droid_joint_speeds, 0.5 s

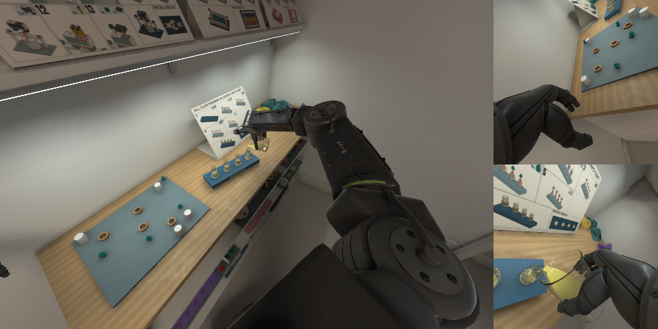R joints 95 46 -122 61 64 -58 73, 636 -475 992, -10 -14 -99, 72 -70 2, 62, tips 13 4 104, 18 78 105, 4 79 105, -11 79 102, -23 75 92. L joints 42 54 -29 60 88 -68 -54, 572 448 962, 0 0 -100, -77 64 0, 50, tips 13 -8 105, 20 -71 105, 5 -71 105, -8 -34 56, -18 -33 50. Torso joints 809. Base. Head -35 44. Camera 122 -47 1484, 59 -42 -69, -57 -82 0

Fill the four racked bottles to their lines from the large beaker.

[0.00, 0.00, 0.00, 0.00, 0.00, 0.00, 0.00, 0.42, 0.000, 0.000, 0.000, 0.000, 0.000, 0.000, 0.000, 0.000, 0.000, 0.000, 0.000, 0.000, 0.000, 0.000, 0.000, 0.00, 0.00, 0.00, 0.00, 0.00, 0.00, 0.00, 0.37, 0.000, 0.000, 0.000, 0.000, 0.000, 0.000, 0.000, 0.000, 0.000, 0.000, 0.000, 0.000, 0.000, 0.000, 0.000, 0.000, 0.000, 0.000, 0.000, 0.00, 0.00]
